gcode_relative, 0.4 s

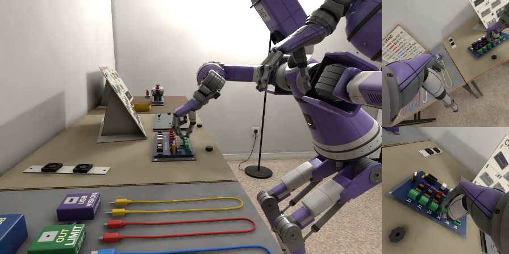R 561 51 44, 1 0 -100, 100 1 1, 6, tips 15 36 124, 23 57 126, 6 57 125, -10 43 56. L 348 367 259, 0 0 -100, -100 0 0, 96, tips 15 12 123, 21 -106 124, 4 -106 125, -13 -107 122. Base. Camera 634 942 317, -10 -96 -26, -99 10 1

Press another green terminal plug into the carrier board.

T1 G91 G1 X0.0 Y0.1 Z-7.2 A0.0 B0.0 C0.0 S0.0
T1 M100 (thumb) 0.1 2.4 -1.6
T1 M100 (index) -0.4 -1.6 -0.8
T1 M100 (middle) -0.2 -1.8 -1.1
